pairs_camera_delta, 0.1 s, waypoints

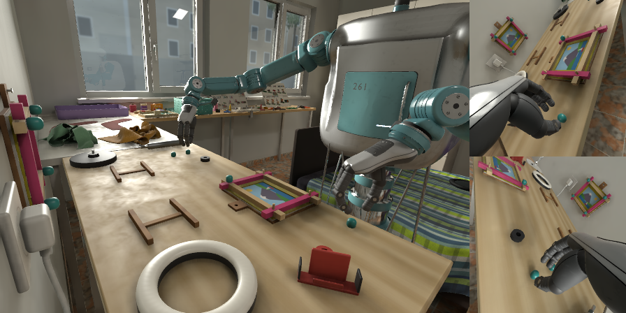R -176 -56 914, -4 95 30, -24 28 -93, 28, tips 14 25 125, 24 68 125, 7 68 125. L 240 95 478, -4 95 30, 100 1 10, 28, tips 15 -26 124, 24 -68 125, 6 -69 125. Base. Camera 275, 4 -95 -30

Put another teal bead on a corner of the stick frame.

R: position x=+0 y=+6 z=+2 grip=-1 thumb thumb_x=+0 thumb_y=+0 thumb_z=+0 index index_x=+0 index_y=+0 index_z=+0 middle middle_x=+0 middle_y=+0 middle_z=+0 | L: position x=+0 y=-1 z=+0 rotation rx=-0.1 ry=+0.2 rz=+0.1 thumb thumb_x=+0 thumb_y=+0 thumb_z=+0 index index_x=+0 index_y=+0 index_z=+0 middle middle_x=+0 middle_y=+0 middle_z=+0 | base forward=+0 left=+0 turn_left=+0.0
